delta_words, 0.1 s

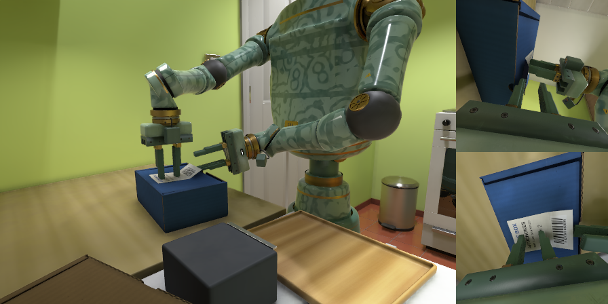R -147 183 660, -1 100 0, 85 1 53, 27. L -75 166 704, -94 17 -30, -17 -98 -4, 28. Base. Camera 279, -1 20 98, 100 3 0

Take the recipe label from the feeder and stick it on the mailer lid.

R down 4 tipaway 0 open 1 L right 26 up 6 near 10 tipright 1 open 14 B500500500
